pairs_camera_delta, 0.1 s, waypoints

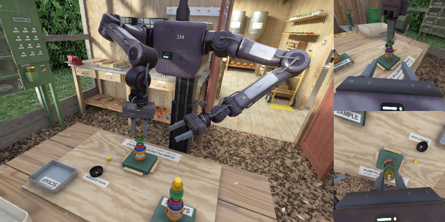R -106 82 644, -5 89 45, -100 -4 -3, 29. L 33 94 699, -91 39 -12, -30 -45 84, 70. Base. Camera 540, 5 -89 -45

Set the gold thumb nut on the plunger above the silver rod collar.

R: position x=-1 y=+0 z=+2 rotation rx=+1.9 ry=-29.6 rz=-14.7 grip=+11 | L: position x=+0 y=+0 z=+0 rotation rx=-0.4 ry=+0.3 rz=-0.7 | base forward=+0 left=+0 turn_left=+0.0
